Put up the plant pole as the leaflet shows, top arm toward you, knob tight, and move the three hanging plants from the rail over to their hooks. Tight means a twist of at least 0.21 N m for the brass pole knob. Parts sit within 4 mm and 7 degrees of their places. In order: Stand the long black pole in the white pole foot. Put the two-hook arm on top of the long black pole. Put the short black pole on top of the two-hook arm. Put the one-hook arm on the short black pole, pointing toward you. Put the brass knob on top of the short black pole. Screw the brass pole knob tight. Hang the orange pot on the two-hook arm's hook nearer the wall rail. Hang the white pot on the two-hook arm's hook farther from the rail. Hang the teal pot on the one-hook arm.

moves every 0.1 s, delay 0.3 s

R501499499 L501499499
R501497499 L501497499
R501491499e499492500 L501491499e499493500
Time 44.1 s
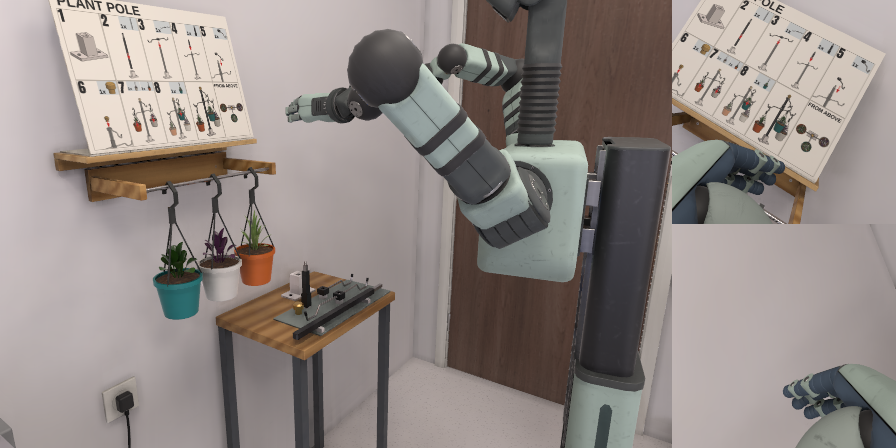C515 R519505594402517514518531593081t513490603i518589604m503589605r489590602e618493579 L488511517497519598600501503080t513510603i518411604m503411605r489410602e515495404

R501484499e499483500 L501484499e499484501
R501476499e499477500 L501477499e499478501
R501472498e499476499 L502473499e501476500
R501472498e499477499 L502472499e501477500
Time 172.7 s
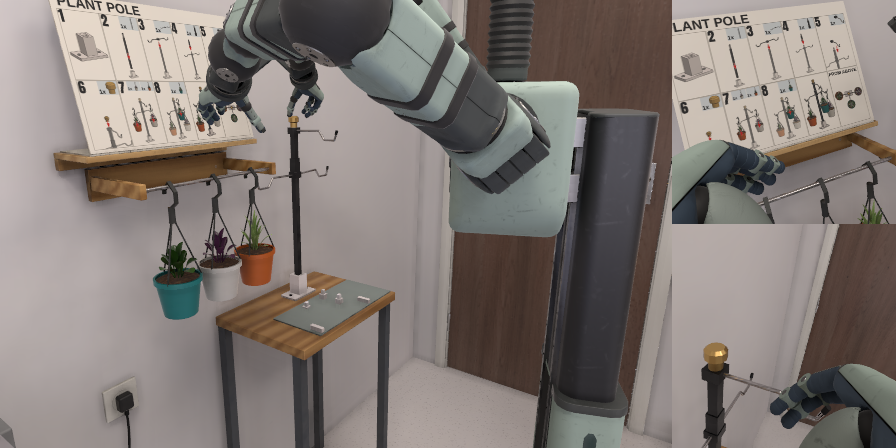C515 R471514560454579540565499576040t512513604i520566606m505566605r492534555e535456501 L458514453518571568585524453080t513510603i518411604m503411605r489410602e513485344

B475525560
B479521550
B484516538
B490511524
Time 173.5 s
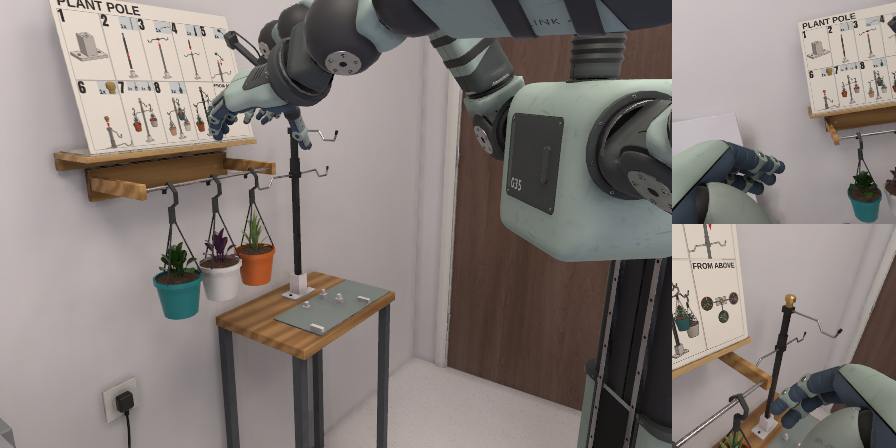C515 R459513500443579524539499592040t512513604i520566606m505566605r492534555e536456467 L479513394496571570595524481080t513510603i518411604m503411605r489410602e558484310

hold
hold
hold
hold
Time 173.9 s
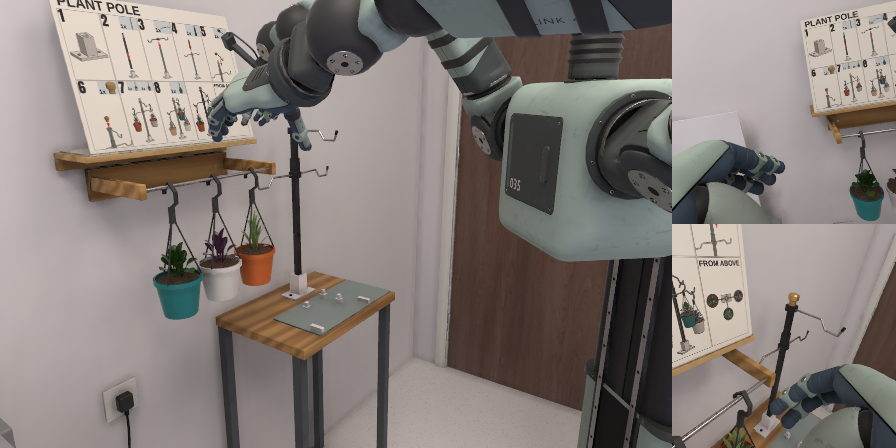C515 R458514501444579524539500592040t512513604i520566606m505566605r492534555e536456467 L478514395497572570595524481080t513510603i518411604m503411605r489410602e558485310

hold
hold
hold
R506508509501499503500
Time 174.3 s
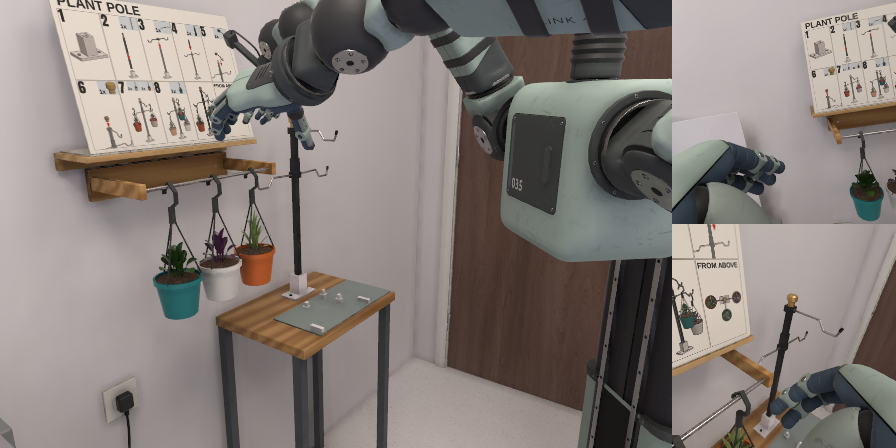C515 R459513500443579524539499592040t512513604i520566606m505566605r492534555e536456467 L479513394496571570595524481080t513510603i518411604m503411605r489410602e558485310

R509518518502497507500t501508499i500496499m500496499
R512528527503496511500t500501500i500498500m500499500
R514534532503495513500t500506500i500497500m500497500
R515539535503494514500t500498501i500500501m500500501
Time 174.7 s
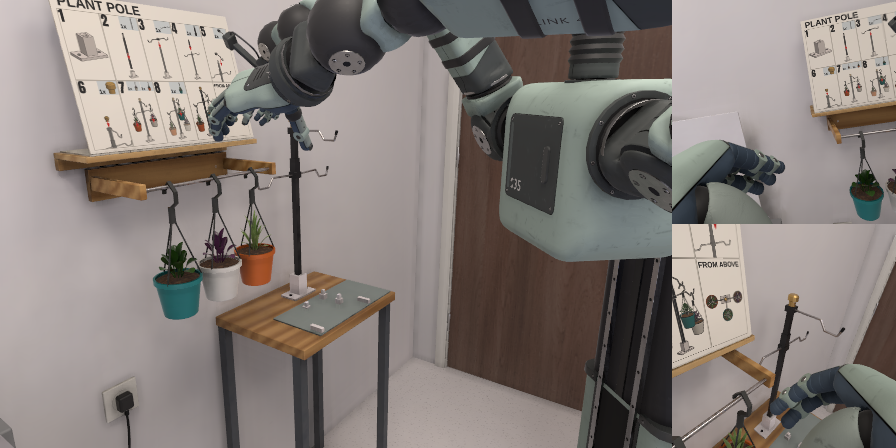C515 R459516502441577525538499593040t512513604i520566605m505566605r492534555e537455471 L478514395496571570595524481080t513510603i518411604m503411605r489410602e558485310

R516541536504494514500
R516541536504494514500i500501500
R515541536504494515500t500499500
R514541536504494515500
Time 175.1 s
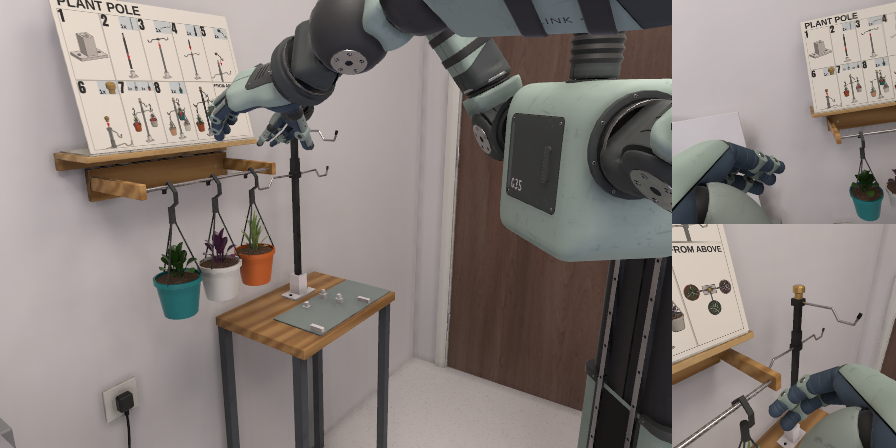C515 R464530515426564523530501595034t513517604i520563606m505563605r492534555e536457483 L479513395496572570595524481080t513510603i518411604m503411605r489410602e558485310

R510540535504495514500
R498535530503496511500
R486528523502497508500
R480519514
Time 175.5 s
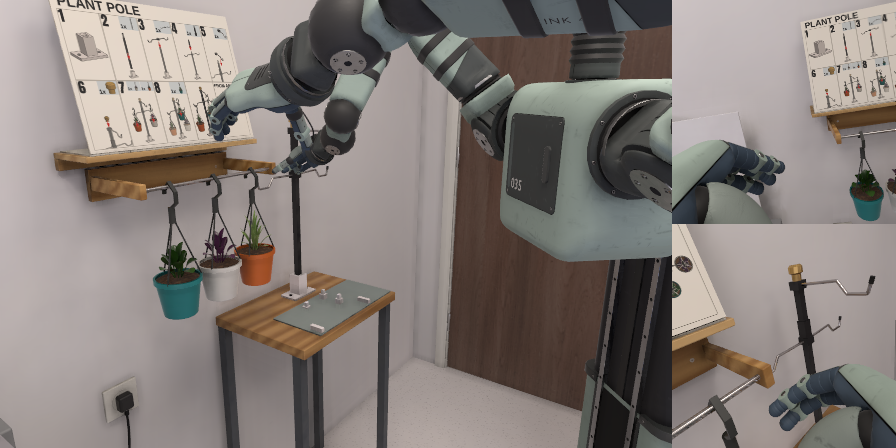C515 R469547530413546519522501597036t513515605i520564605m505564606r492534555e524469491 L479514395496572570595524481080t513510603i518411604m503411605r489410602e558485310

R481511507
R488504501
hold
R501499499
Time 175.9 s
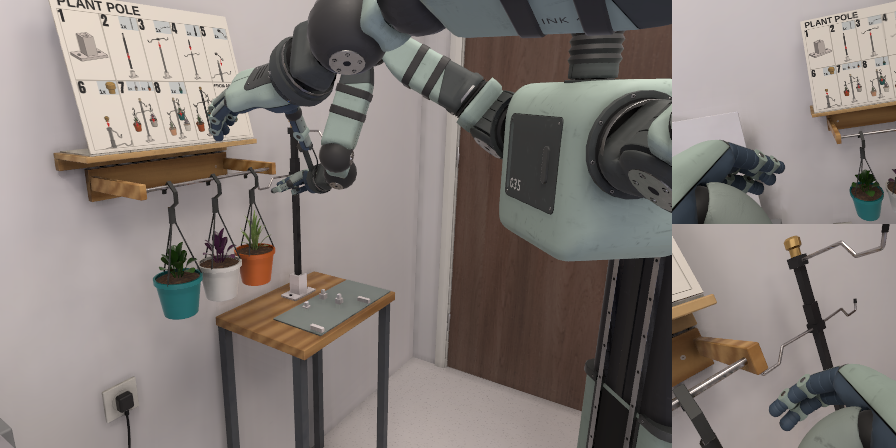C515 R463558538409537517519501598036t513515605i520564605m505564606r492534555e517480495 L478514395496572570595524481080t513510603i518411604m503411605r489410602e558485310

hold
hold
hold
hold
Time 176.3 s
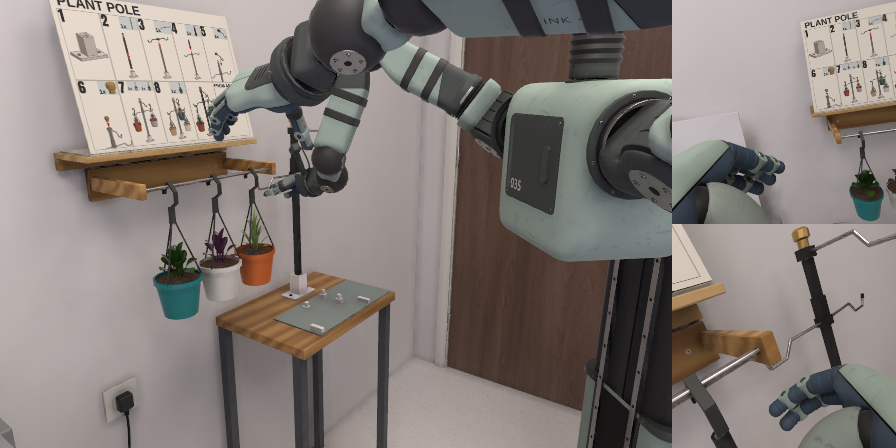C515 R461558538409537517519501598036t513515605i520564605m505564606r492534555e516481495 L479514395496572570595524481080t513510603i518411604m503411605r489410602e558485310

R501499499
hold
hold
hold
R493503501501499500500t500504500i500496500m500496500
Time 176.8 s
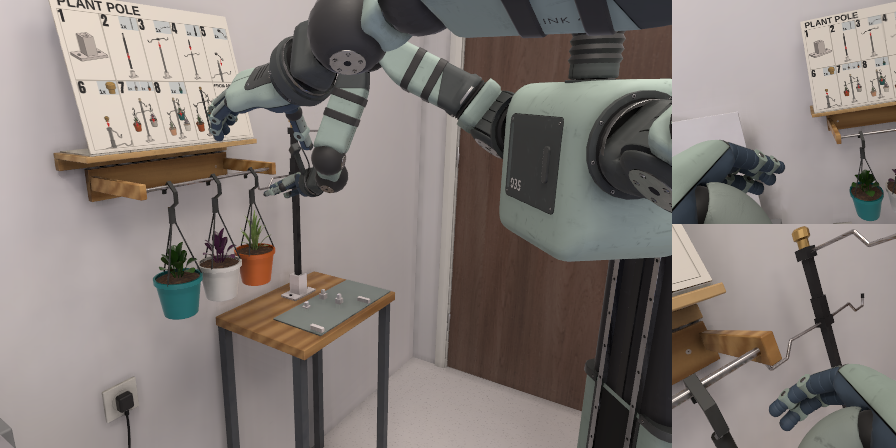C515 R460558538409537517519501598036t513515605i520564605m505564606r492534555e516481495 L479514395496572570595524481080t513510603i518411604m503411605r489410602e558485310

R484506503t500505500i500495500m500494500
R479508504t500505500i500495500
R480508504500499500500t500505500i500494500m501494500
R484506503t500504500i500494500m501494500
R489504503t500504500i500494500m500494500
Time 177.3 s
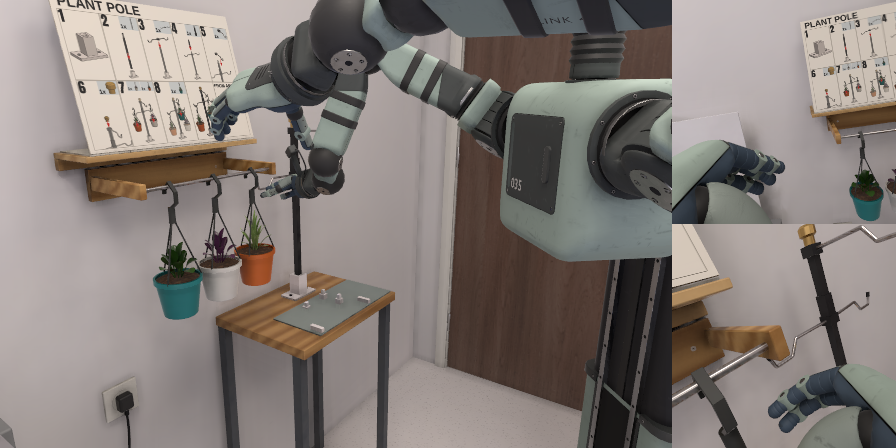C515 R456560539409537517518500598029t513519605i520560606m505559606r492534555e515484495 L479514395496572570595524481080t513510603i518411604m503411605r489410602e558485310

R495502502t500504500i500494500m500494500
Rt500504500i500494500m500494500
Rt499505500i500494500m500500499
R501499499t499501500i500494500
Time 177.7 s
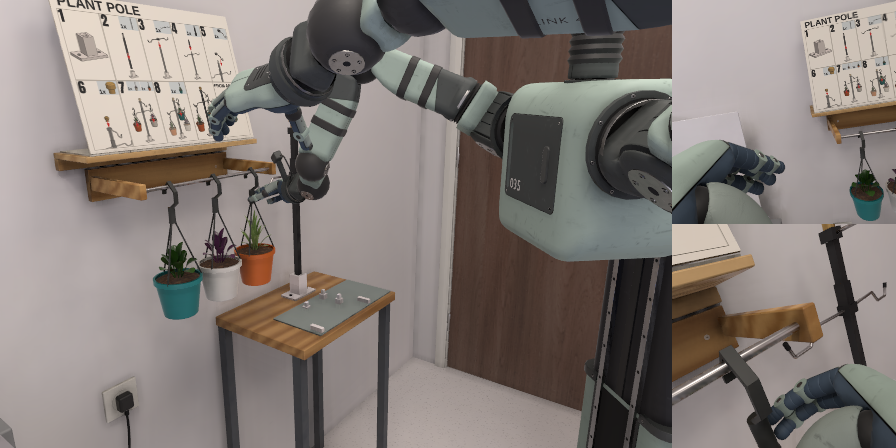C515 R449563540409537516517500598017t513523605i520554606m505553606r492534555e513487495 L479514395496572570595524481080t513510603i518411604m503411605r489410602e558485310

Rt500504499i500497499m500496499
Rt501510496i499494497m500492498r500500498
Rt502517494i498492496m499490497
Rt502518493i498491496r500500497
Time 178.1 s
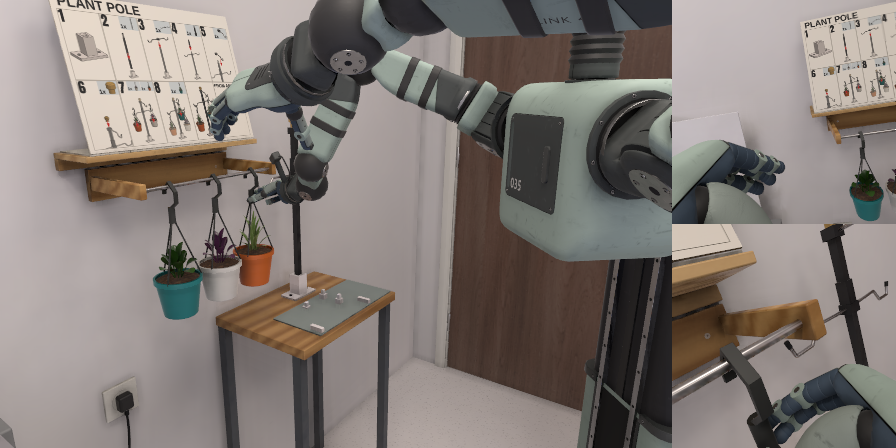C515 R449563540409537516517500598013t513525605i520550607m505552605r492534555e513487495 L479514395496572570595524481080t513510603i518411604m503411605r489410602e558485310

Rt502518494m499492496
Rr500500498
R501498500r500500498
R502494500r500500498
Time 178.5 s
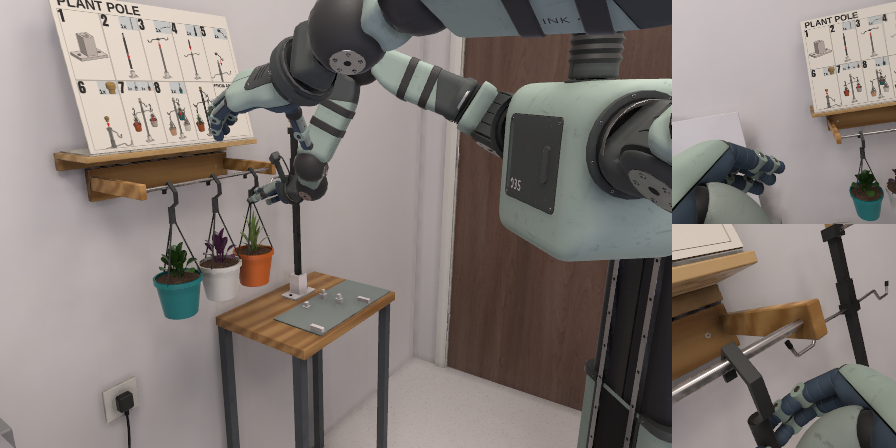C515 R449563540409537516517500598009t513526604i520549605m505549605r492534552e513487495 L479514395496572570595524481080t513510603i518411604m503411605r489410602e558485310

R503489500
R505483498r500500498
R509482495
R515485491
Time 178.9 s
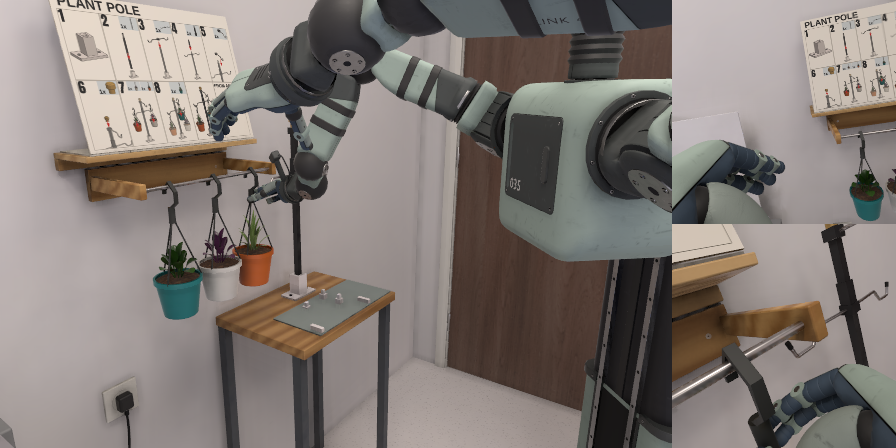C515 R449561540409537516517500598009t513526604i520548605m505548605r492534550e514485495 L478514395496572570595524481080t513510603i518411604m503411605r489410602e558485310

R519490487r500501498
R520495485
R521499487
R523508499500499501500
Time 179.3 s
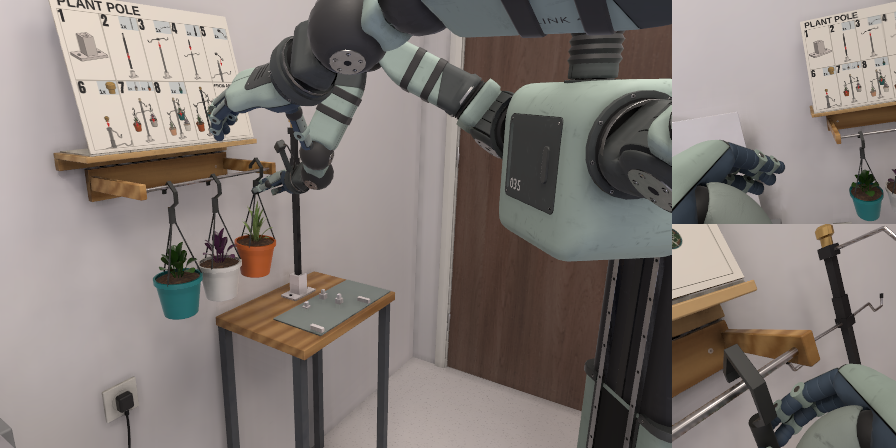C515 R454556537409537516517500599009t512526604i520548605m505548605r492534549e517480494 L479514395496572570595524481080t513510603i518411604m503411605r489410602e558485310

R524517512500497501500r500501499
R525525525500497500500
R523527533500497500500
R515525540500497500500e498518518
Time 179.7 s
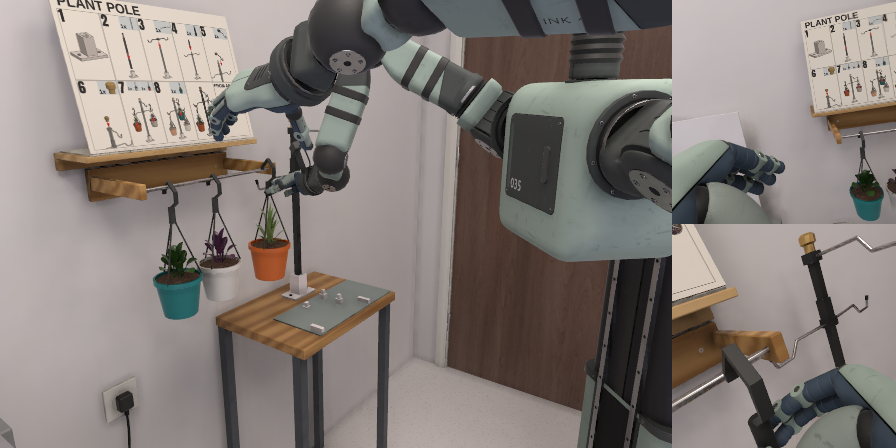C515 R463559536408537514515500599009t513526604i520548605m505548605r492535547e516481494 L479514395496571570595524481080t513510603i518411604m503411605r489410602e558485310

R503520545500497500500e495517508
R492512545e493518501
R486508543500498500500e492521501
R485505537e494521503
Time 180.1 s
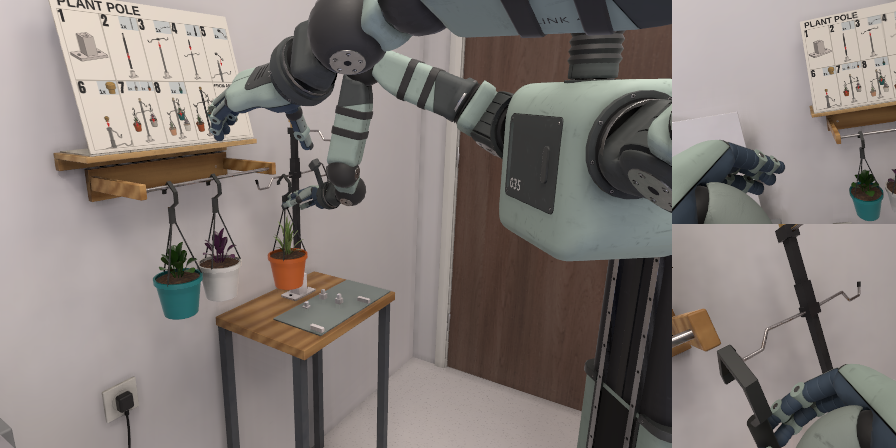C515 R468570552408537510511500599009t512526604i520548605m505548605r492536547e515489502 L479513395496572570595524481080t513510603i518411604m503411605r489410602e558484310

R487504533e496520507
R491503527500500500500e498518508
R494502520
R497500510
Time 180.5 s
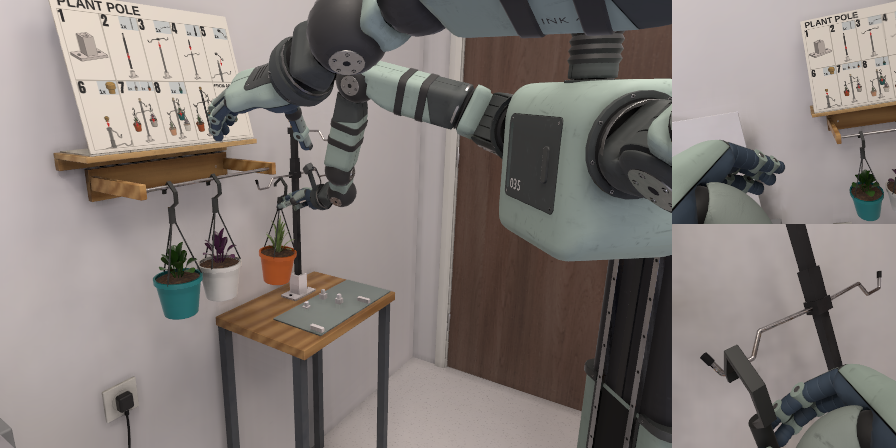C515 R462573568407537509509500600009t512526604i520548605m505548605r492536547e512497503 L478514395496572570595524481080t513510603i518411604m503411605r489410602e558485310

hold
Rt504518494m500492496
R502498499
R501498500
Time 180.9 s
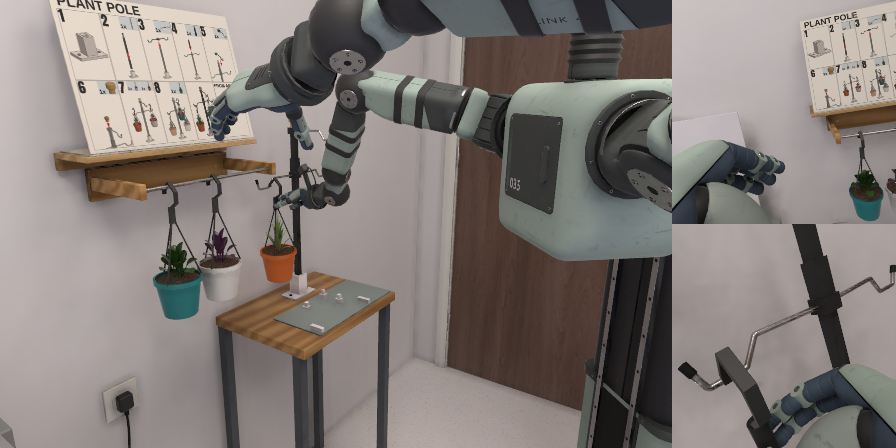C515 R459574574407537509509500600009t512526604i520548605m505548605r492536547e512500505 L479514395496572570595524481080t513510603i518411604m503411605r489410602e558485310

R496498504500498500500
R490498509500497500500
R487498512500496500500
R486499512500496501500
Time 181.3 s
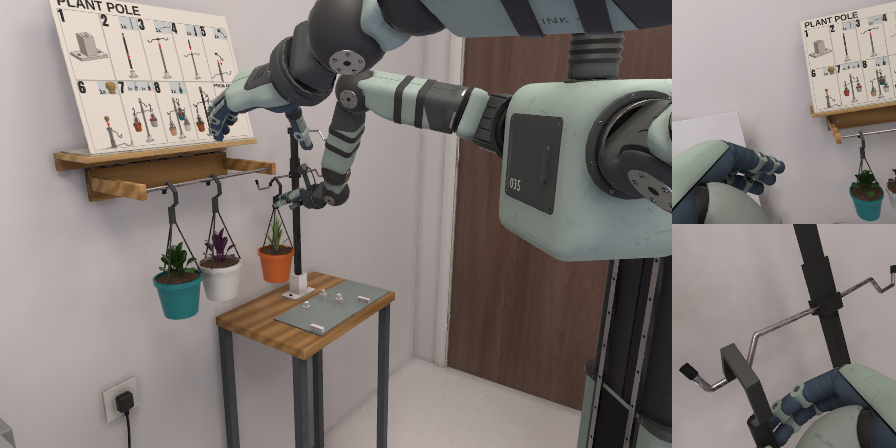C515 R459574575407537508508500600009t513526604i520548605m506548604r492536547e512501505 L479514395496572570595524481080t513510603i518411604m503411605r489410602e558485310

R487504511
R490509509500499500500
R495513505500501500500
R499514501500503500500
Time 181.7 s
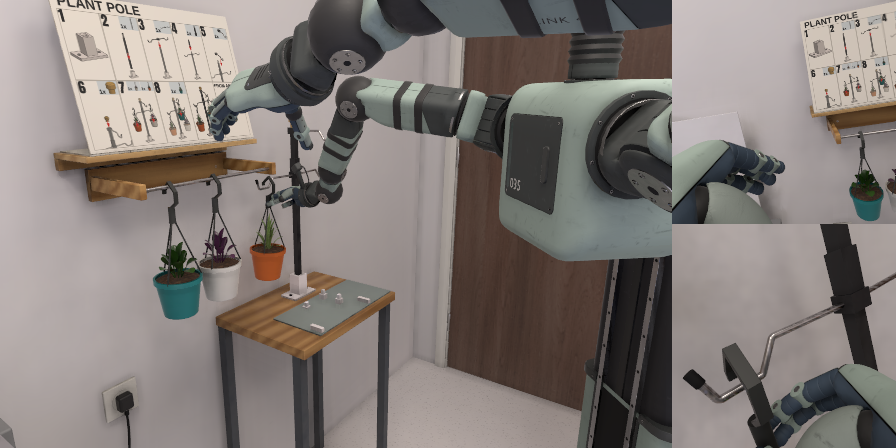C515 R452575580407536503503500600009t513526604i520548605m506548604r492536547e512507508 L478514395496572570595524481080t513510603i518411604m503411605r489410602e558485310

R501512499500503500500
R501509498500503500500
hold
hold
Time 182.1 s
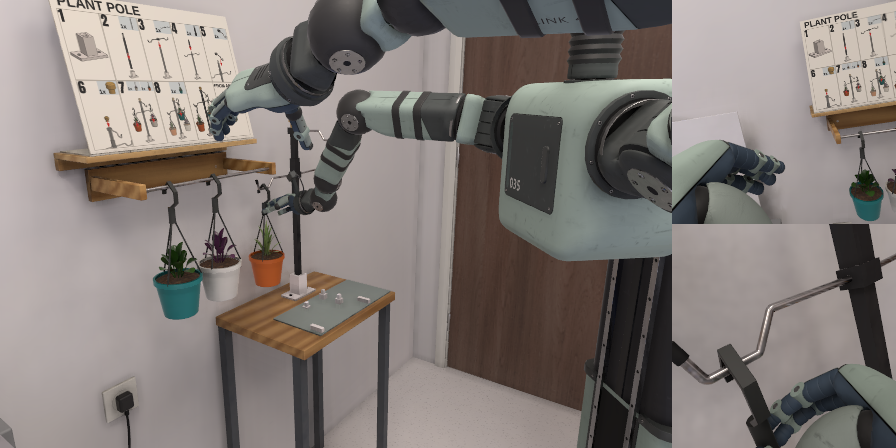C515 R450581582407537506506500600009t513526604i520548605m506548604r492536547e513512510 L478514395496572570595524481080t513510603i518411604m503411605r489410602e558485310

R502499499
hold
hold
hold
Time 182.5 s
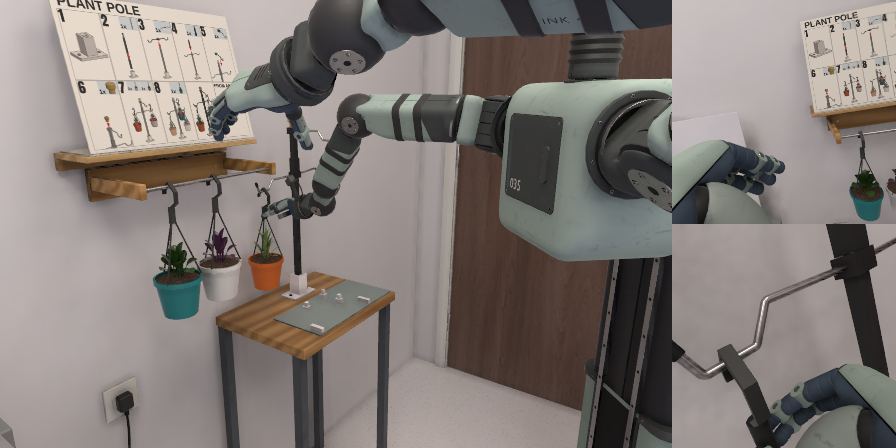C515 R450583581407537507508500600009t513526604i520548605m506548604r492536547e513513510 L479514395496572570595524481080t513510603i518411604m503411605r489410602e558485310

hold
hold
hold
hold
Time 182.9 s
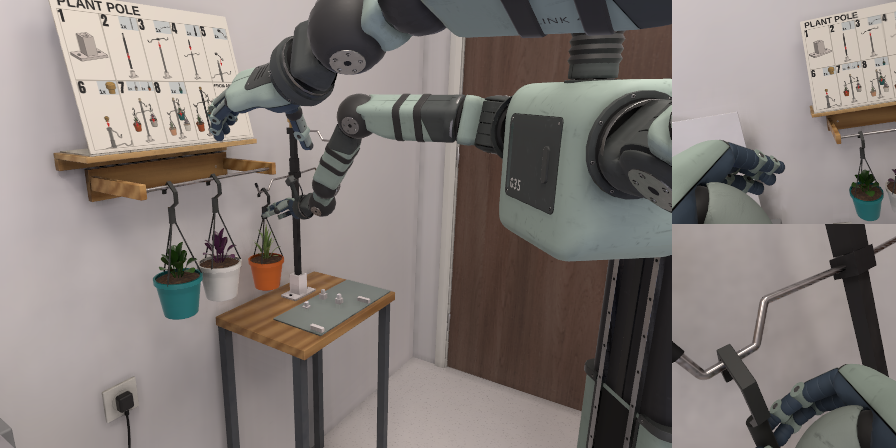C515 R450583581407537507508500600009t513526604i520548605m506548604r492536547e513514510 L479514395496572570595524481080t513510603i518411604m503411605r489410602e558485310

R501500499t502514496i499495498m499494498
Rt501505499i500498500m500498500
R501500500t500499500i500501500m500501500
R502500500
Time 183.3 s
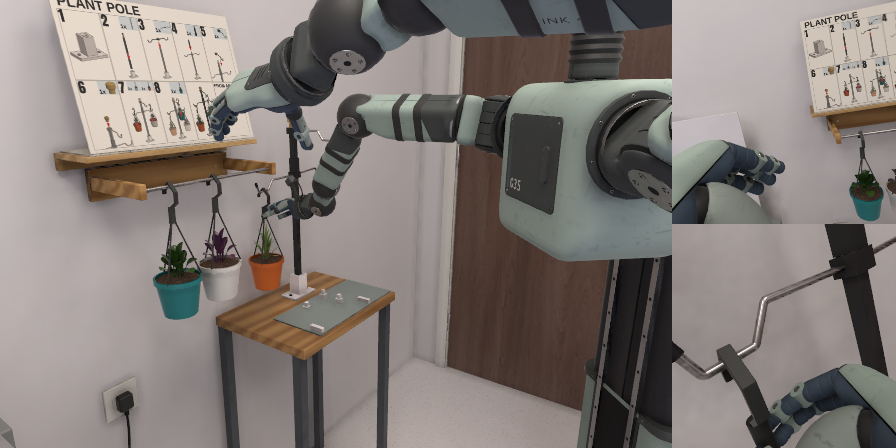C515 R450583581407537507508500600010t513526604i520548605m506548604r492536547e513514510 L479514395496572570595524481080t513510603i518411604m503411605r489410602e558485310

Ri500501500
Rt500500499i500501500m500501500
R502499499t500497500i500503500m500503500
R505499499t500494500i500508500m500509500r500499503
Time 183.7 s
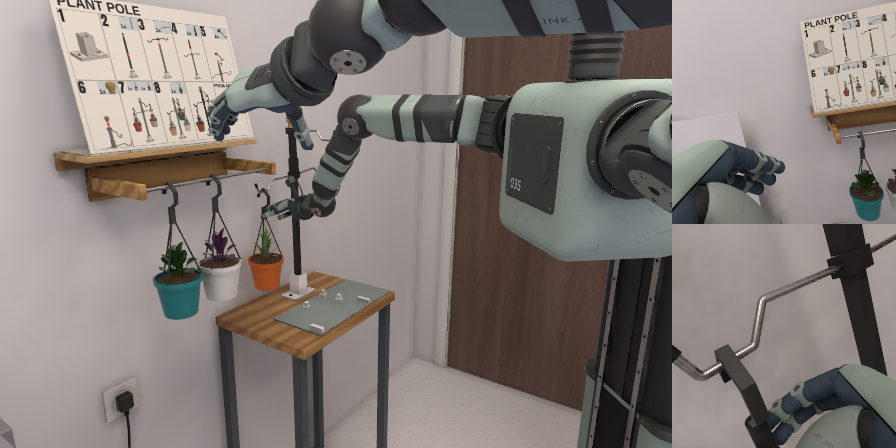C515 R450583581407537507508500600013t513524605i520549605m506549605r492536547e513514510 L479514395496572570595524481080t513510603i518411604m503411605r489410602e558485310

R513495499t499491500i500511500m500512500r500499504e499495498
R521490497i500511500m499511500r500500506e498488495
R528486490500501500500t499496500r500499505
R531483481500502499500t500499500m499503501r500499504
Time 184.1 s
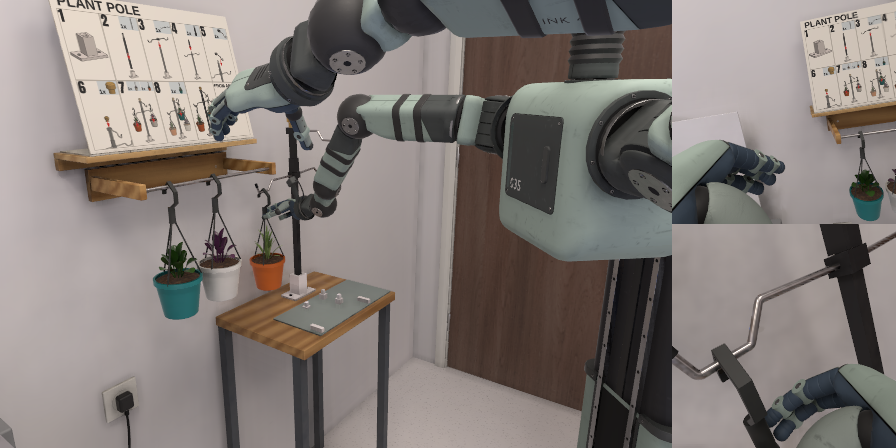C515 R453583581407537507508500600025t513519605i520556605m506557605r492535549e513513510 L478514395496572570595524481080t513510603i518411604m503411605r489410602e558485310

R527482467500503497500r500499503
R520482455500503496500e500462478
R515483448499504495500e502463477
R512483447499504495500e504466478
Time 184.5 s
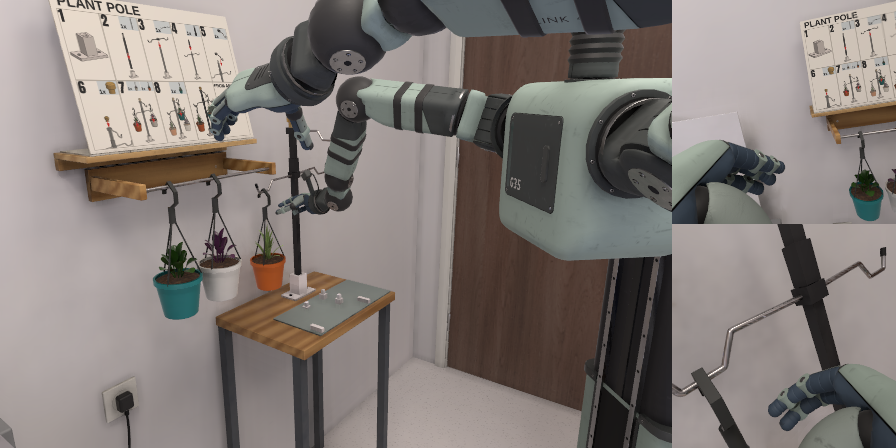C515 R464577574408539510510500599036t513515604i520563605m505564605r492534554e512501506 L479514395496572570595524480080t513510603i518411604m503411605r489410602e558484310

R508482447500504495500e504471478
R504481448500504495500e502476472
R495479449499504496500e501479466
R487478451499503497500e502482463
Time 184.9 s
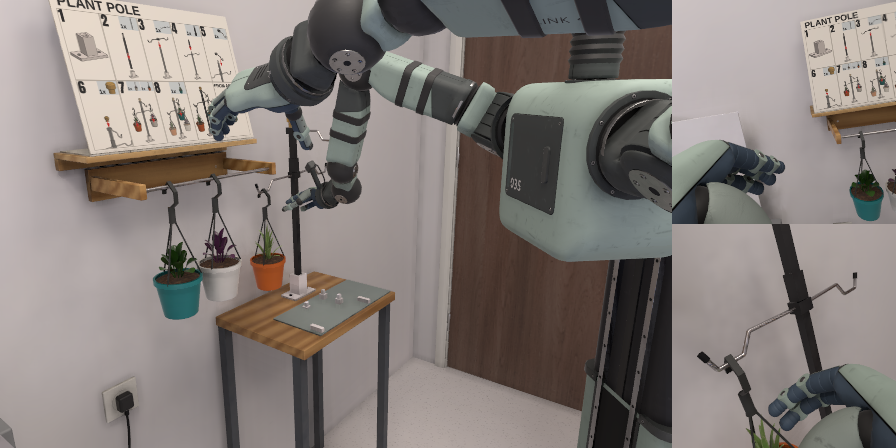C515 R469570553412546514516500599036t513515604i520563605m505564606r492534555e514487497 L479514395496572570595524481080t513510603i518411604m503411605r489410602e558485310

R479479454500502498500
R474479457500501498500
R471478460500501499500
R470479463499501499500
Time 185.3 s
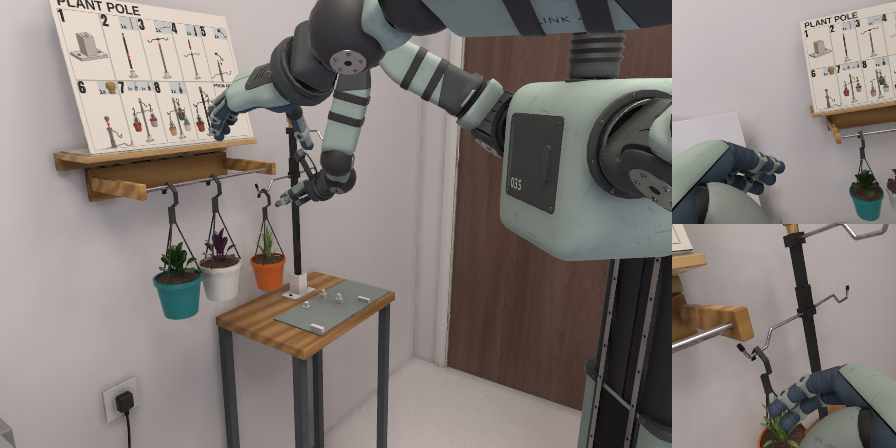C515 R465562533415550517520500598036t513515604i520563605m505564606r492534555e515478483 L479514395496572570595524481080t513510603i518411604m503411605r489410602e558485310

R468485469
R467493477500500499500
R472503490500500499500
R479508499
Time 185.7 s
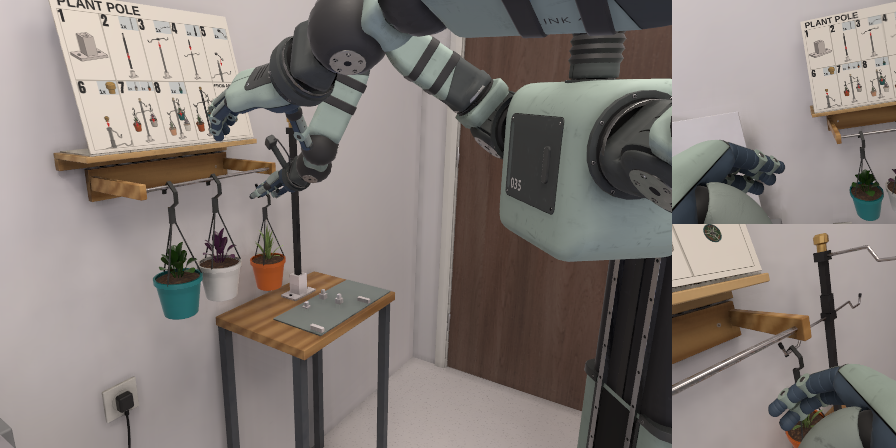C515 R452554517416552518521500598036t513515604i520563605m505564606r492534555e517475472 L479514395496572570595524481080t513510603i518411604m503411605r489410602e558485310

R490507504
R498502503
hold
hold
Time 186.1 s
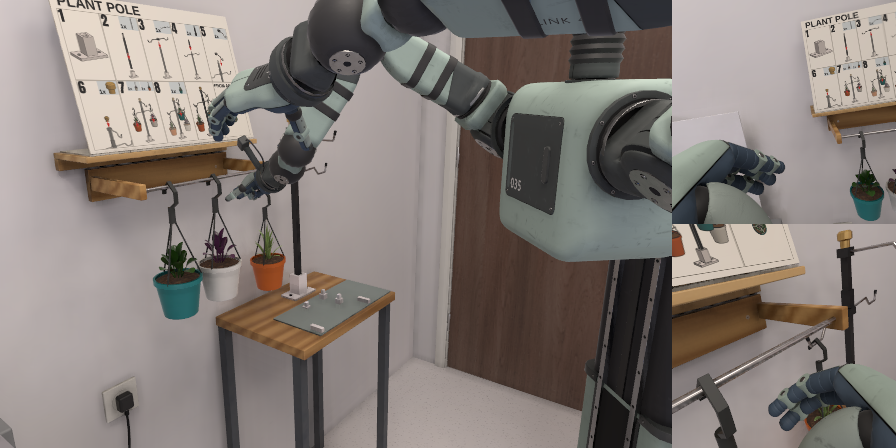C515 R442556515417553519522500598036t513515604i520563605m505564606r492534555e514480471 L478514395496572570595524481080t513510603i518411604m503411605r489410602e558485310

hold
hold
R493505503t500504500i500497500m500496500
R485509505t500505500i500495500m500494500
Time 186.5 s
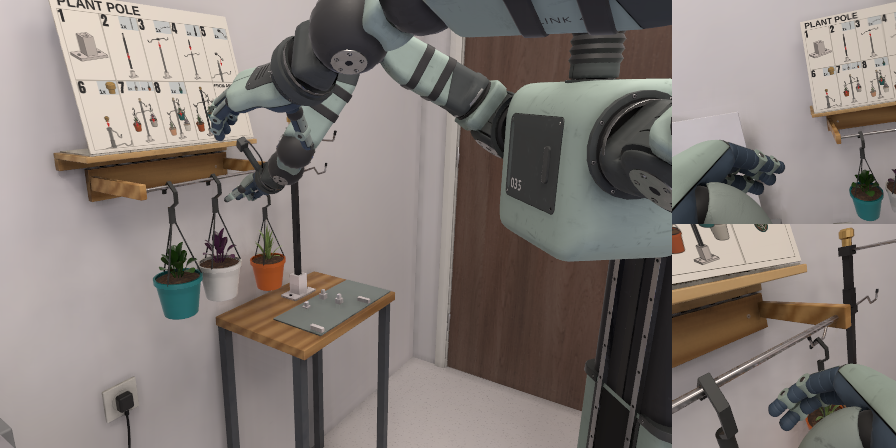C515 R443556515417552518522500598036t513515604i520563605m505564606r492534555e514480471 L479513395496571570595524481080t513510603i518411604m503411605r489410602e558485310

R481511506t500505500
R482511506t500505500i500495500m500494500
R485510505t500504500i500495500m500494500
R489507504t500504500i500495500m500494500
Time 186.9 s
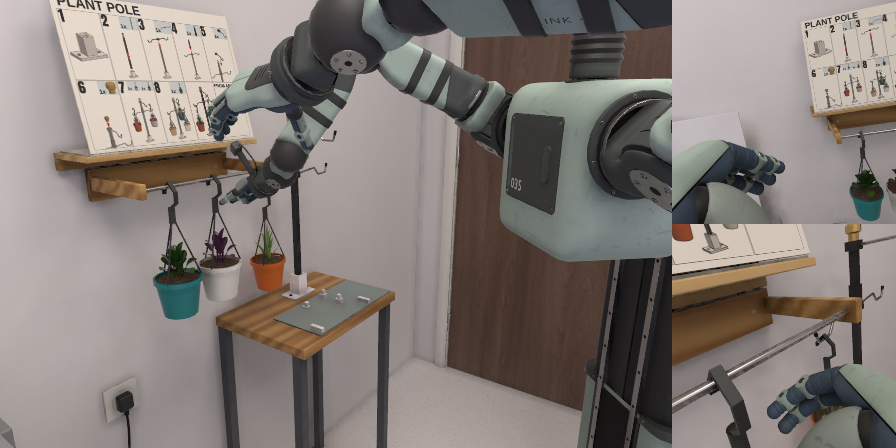C515 R437559516417552518522500598027t513519604i520559605m505559606r492534555e511484471 L479514395496572570595524481080t513510603i518411604m503411605r489410602e558485310

R495504502t500504500i499495500m500494500
Rt500504500i499495500m500494500
Rt500504500i500495500m500499499
Rt500505500i500495500
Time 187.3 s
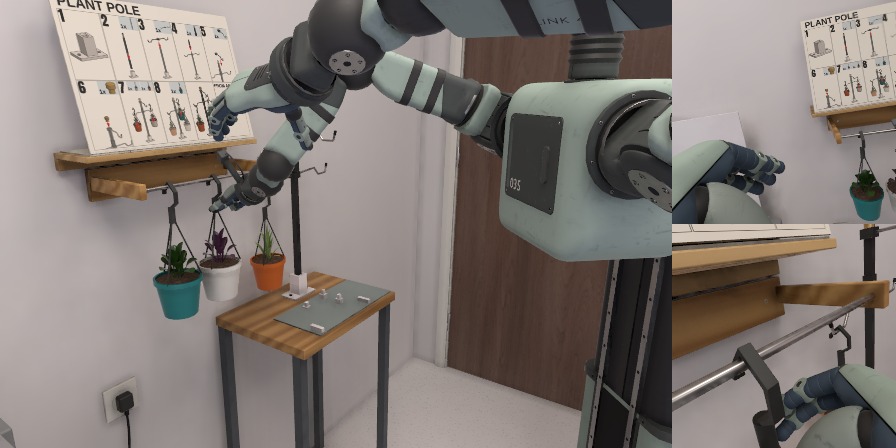C515 R432562518417552519522500598017t513523605i520554605m505552606r492534555e509490472 L479514395496572570595524481080t513510603i518411604m503411605r489410602e558485310

Rt499500500i500495500
Rt500503499i500498499m500497499
Rt501509497i499495498m500494498r500500499
Rt502517494i498493497m500492497r500500497
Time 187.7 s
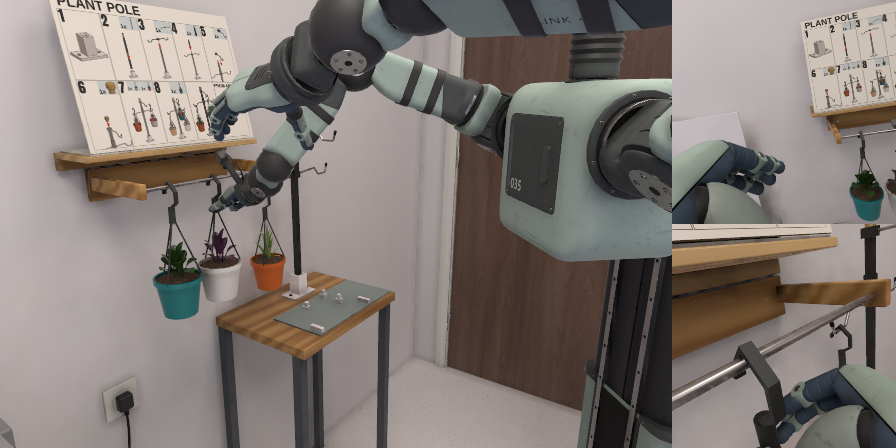C515 R432563517417552519522500598012t513526605i520550606m505552605r492534555e509490472 L479514395496572570595524481080t513510603i518411604m503411605r489410602e558485310

Rt502518494i498492497m500492497
hold
R501498500r500500498
R501494501r500500498
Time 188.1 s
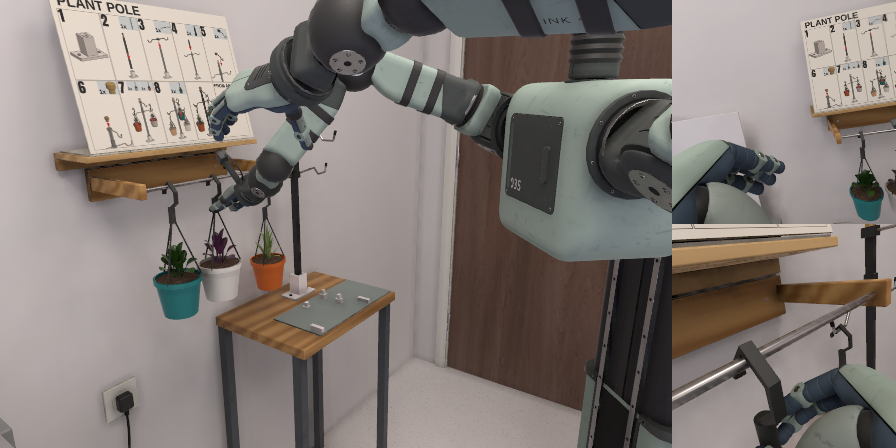C515 R432563517417552518522500598009t513527604i520549605m505550605r492534553e509490472 L479514395496572570595524481080t513510603i518411604m503411605r489410602e558485310

R502488500r500500498
R505483499
R509481495m499491496r500500498
R515484491
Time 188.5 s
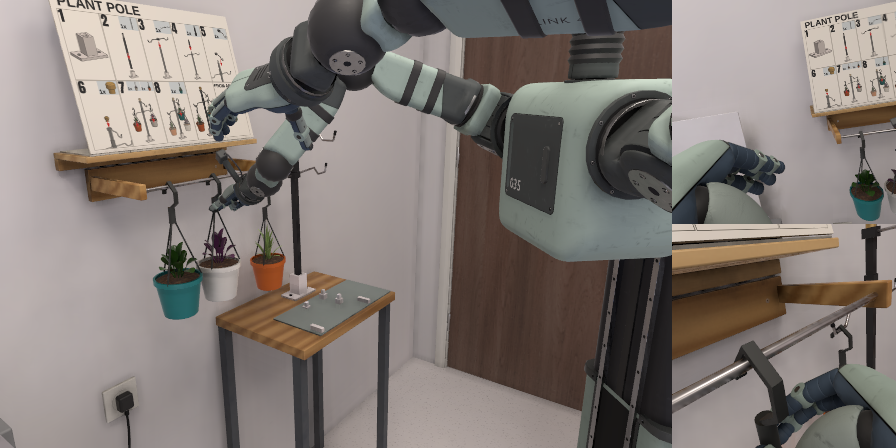C515 R432561517417553518522500598009t513528604i520549605m506550605r492534551e510488472 L478514395496572570595524481080t513510603i518411604m503411605r489410602e558485310

R519490487
R521495486r500501499
R521498488
R523502502
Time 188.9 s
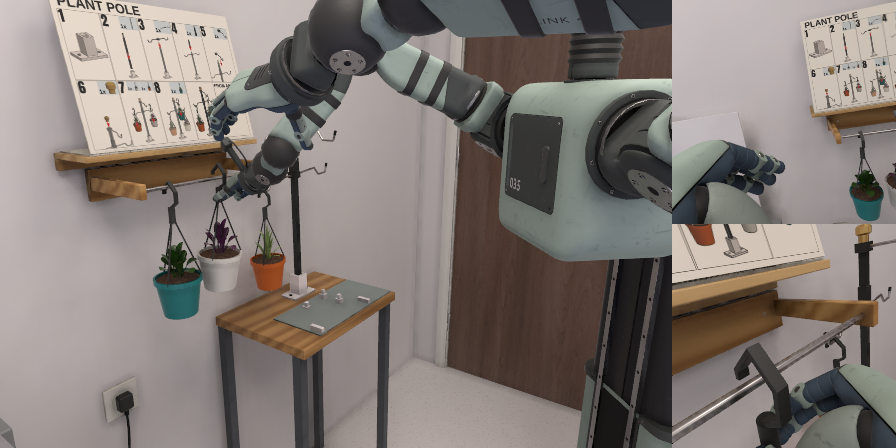C515 R437555514417552518521500598009t513528604i520548605m505550605r492534549e513482471 L479514395496572570595524481080t513510603i518411604m503411605r489410602e558485310

R525505517r500501499
R530508528499500500500
R532509533
R534510535
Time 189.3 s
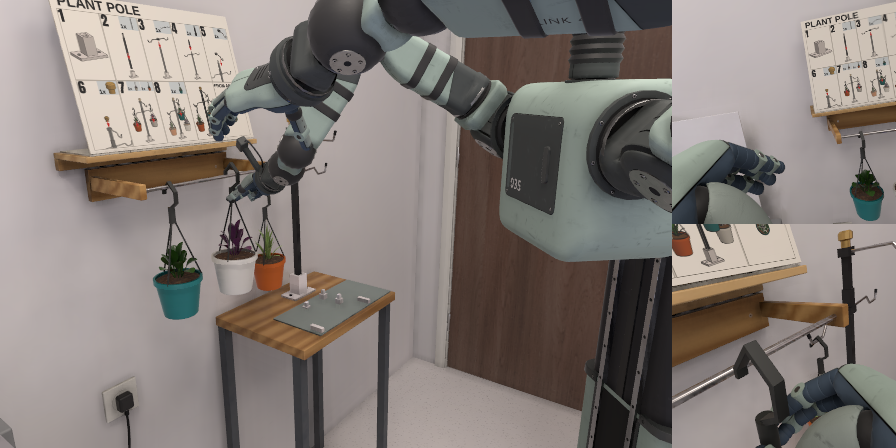C515 R446556514417552518521500598009t513527604i520549605m505549605r492535548e515479471 L478514395496571570595524481080t513510603i518411604m503411605r489410602e558485310

R535510536
R534508536e502501522
R533507536
R532506537
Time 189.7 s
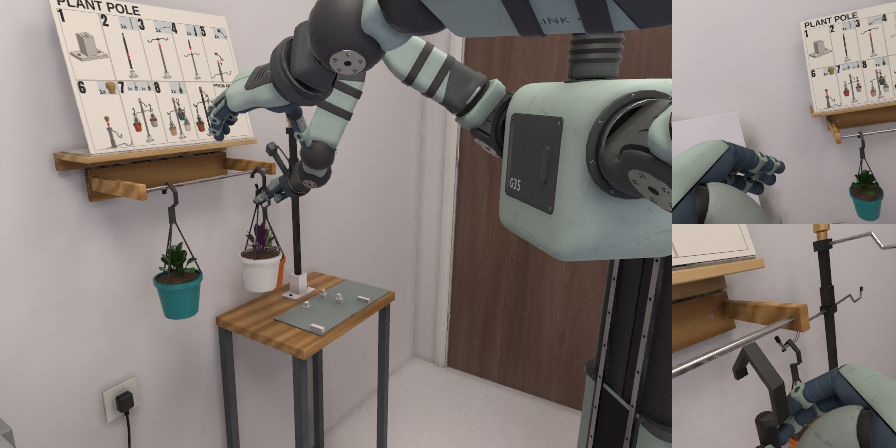C515 R459561528417553518521501598009t513527604i520548605m505549605r492536547e516477481 L479514395496572570595524481080t513510603i518411604m503411605r489410602e558485310

R532505539
R532504540
R531503540
R530502539
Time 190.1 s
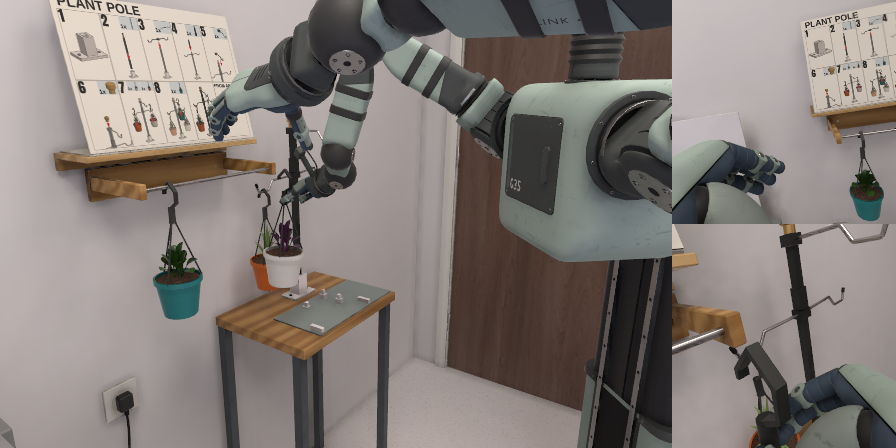C515 R471564544417552518521500598009t513527604i520548605m505549605r492536547e518477492 L478514395496572570595524481080t513510603i518411604m503411605r489410602e558485310

R531502539e512500526
R531502538
R530502538
R530503539
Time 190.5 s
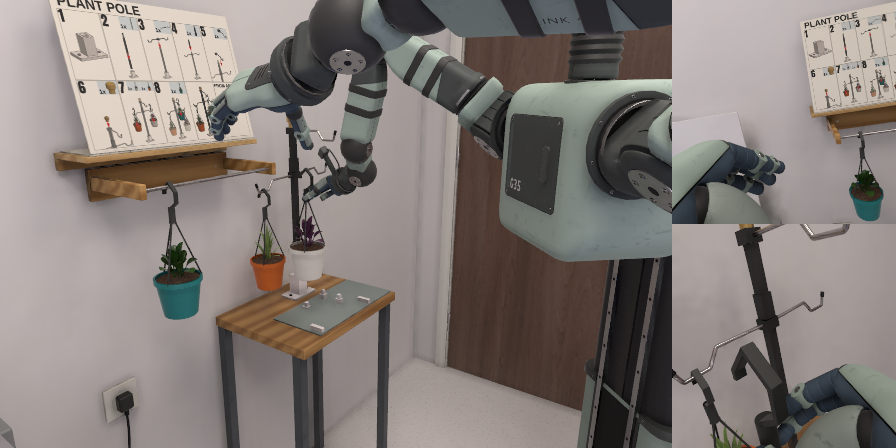C515 R484566561417552518521501598009t513527604i520548605m505549605r492536547e523477505 L479513395496572570595524481080t513510603i518411604m503411605r489410602e558485310

R530503539
R529502539
R528502540e501522519
R523502542
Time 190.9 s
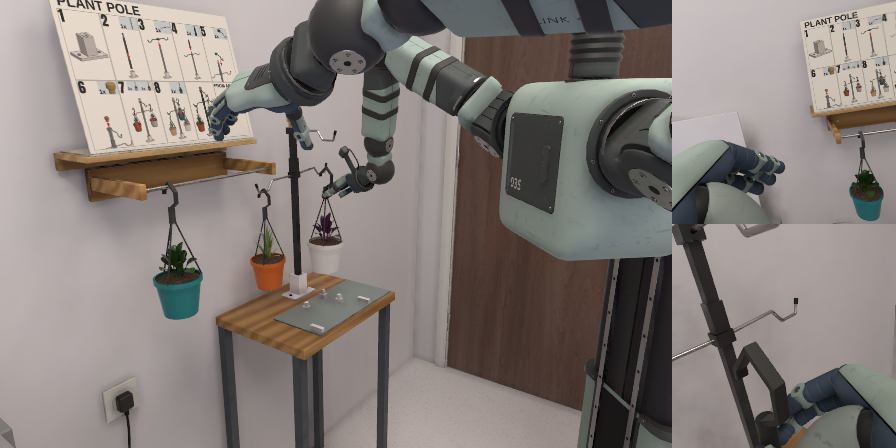C515 R496568577417553518521500598009t513527604i520548605m505549605r492536547e526481514 L479514395496572570595524481080t513510603i518411604m503411605r489410602e558484310

R517503544
R509503546
R502503546
R494502544500501500500
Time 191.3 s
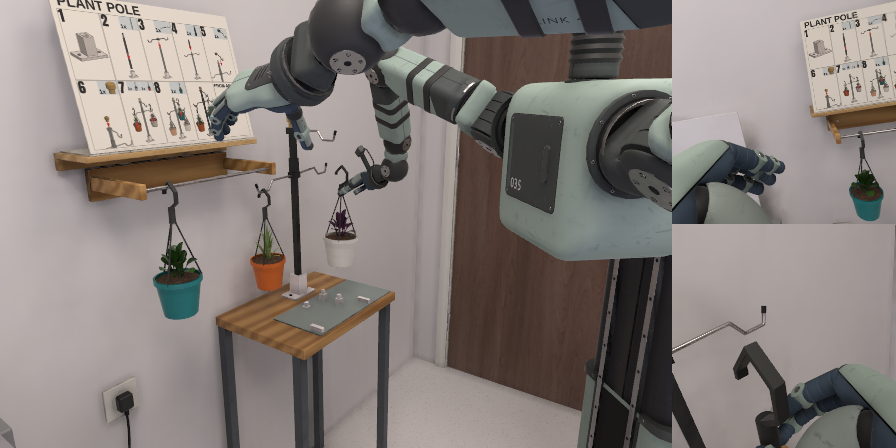C515 R505570595417553518521500598009t513527604i520548605m505549605r492536547e528490523 L478514395496572570595524481080t513510603i518411604m503411605r489410602e558485310

R489502540
R487501535501501500500
R489500530
R491499524
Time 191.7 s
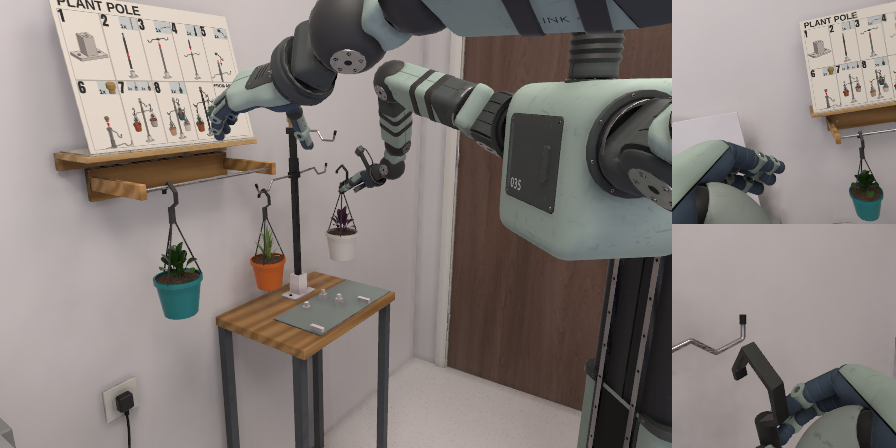C515 R503572614417553518521501598009t513527604i520548605m505549605r492536547e534498532 L479513396496572570595524481080t513510603i518411604m503411605r489410602e558485310

R494499518500501501500
R497498510
hold
hold
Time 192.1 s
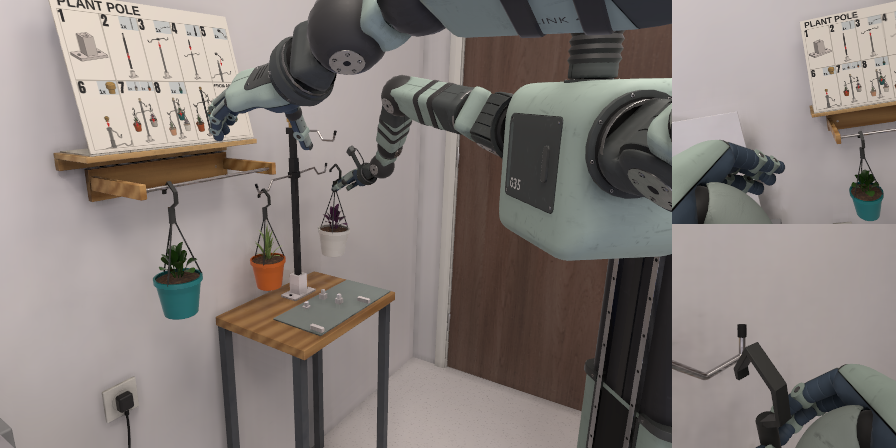C515 R498573625417553519522500598009t513527604i520548605m505549605r492536547e539505537 L478514395496572570595524481080t513510603i518411604m503411605r489410602e558485310

hold
hold
hold
R502498498
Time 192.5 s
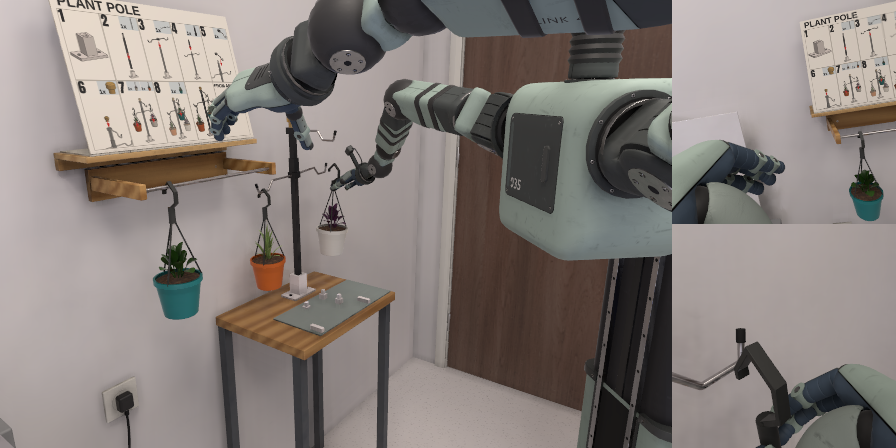C515 R498572626417552519522500597009t513527604i520548605m505549605r492536547e539506538 L479514395496572570595524481080t513510603i518411604m503411605r489410602e558485310

R502498497
hold
hold
hold
